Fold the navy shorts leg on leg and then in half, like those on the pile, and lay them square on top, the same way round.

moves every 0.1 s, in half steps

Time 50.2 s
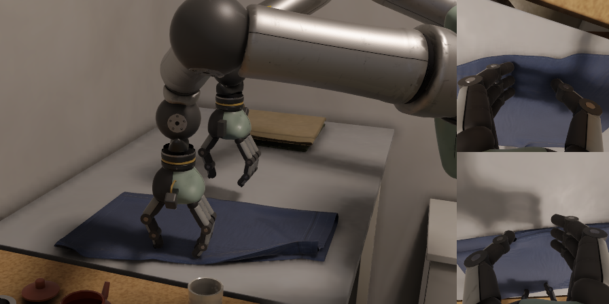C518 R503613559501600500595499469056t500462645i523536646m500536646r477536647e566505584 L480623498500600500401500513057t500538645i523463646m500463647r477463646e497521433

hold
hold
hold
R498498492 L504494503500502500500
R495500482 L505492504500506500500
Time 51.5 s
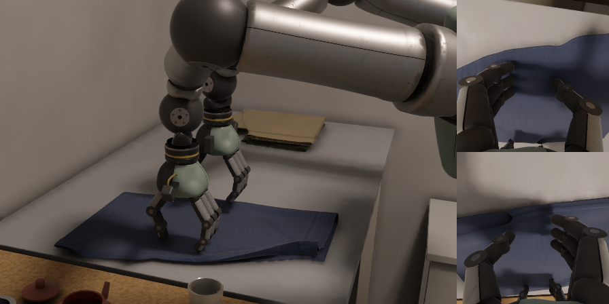C518 R497618546501600500595499469056t500462645i523536646m500536646r477536647e559511573 L482621502501600500404501529057t500538645i523464646m500463647r477463646e497520436

R501524493e491528496 L505504502500506500500
R502520499e492530502 L503506501
R503512501 L503504501
hold
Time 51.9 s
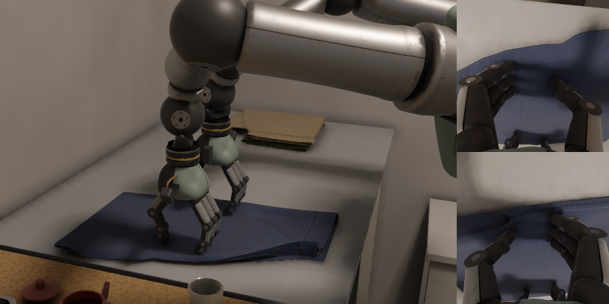C518 R496623545501600500595499469056t500462645i523536646m500536646r477536647e558516573 L482622502501600500405501531057t500538645i523464646m500463647r477463646e497520437

hold
hold
hold
R503502501 L503502501
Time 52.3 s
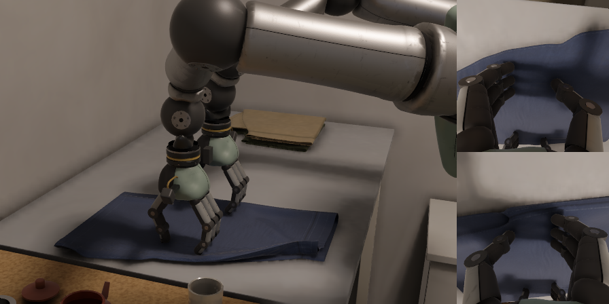C518 R496623545501600500595499469056t500462645i523536646m500536646r477536647e558516573 L482622502501600500405501531057t500538645i523464646m500463647r477463646e497520437

R503504501 L503504501
R503506501 L503504501
R503506501 L503504501
R503506501 L503506501
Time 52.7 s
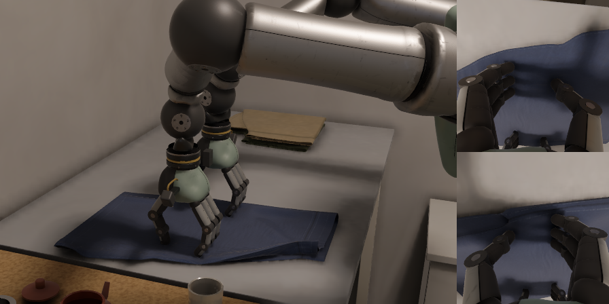C518 R496624545501600500595499469056t500462645i523536646m500536646r477536646e557517573 L482624502501600500405501531056t500538645i523464646m500464647r477463646e497521437

R503506501 L503506501m500500499
hold
Ri500501501
hold
R503506501 Lr500500501
Lm500500501
Rm500501501 Lt500500501i500500501
hold
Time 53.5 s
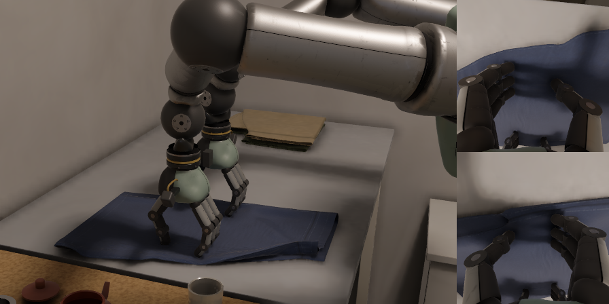C518 R496624545501600500595499469056t500462645i523536647m500536647r477536646e557517573 L482624502501600500405501531056t500538645i523464647m500464647r477464647e497521437

hold
Rt500503500i500497500m500497500r500497500 Lt500497500i500503500m500503500r500504500
R503504501499500498500t500505500i500495500m500495500r500495500 L503506501499500498500t500495500i500506500m500505500r500505500
Ri500495500m500495500 L503504501t500495500r500505500
R503506501t500505500i500495500m500495500r500495500 Lt500495500i500506500m500505500r500505500
